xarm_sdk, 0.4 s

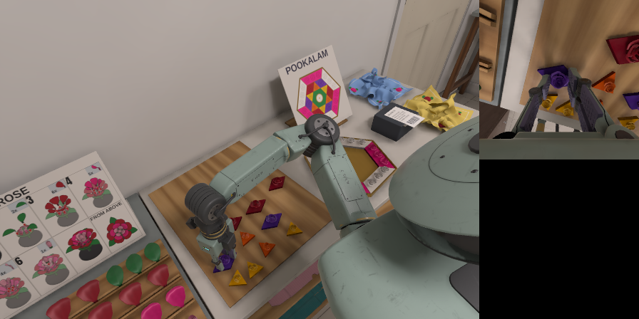R 466 272 36, 0 0 -100, 58 -82 0, 32. Base. Camera 66 314 761, 69 -23 -68, -41 -90 -12
arm.set_servo_cartesian([465.6, 272.3, 36.2, 179.9, 0.3, 35.2])
arm.set_gripper_position(224)
base.move(0.0, 0.0, 0.0)

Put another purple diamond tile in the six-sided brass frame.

arm.set_servo_cartesian([465.7, 271.4, 63.0, 180.0, 0.1, 35.2])
arm.set_gripper_position(0)
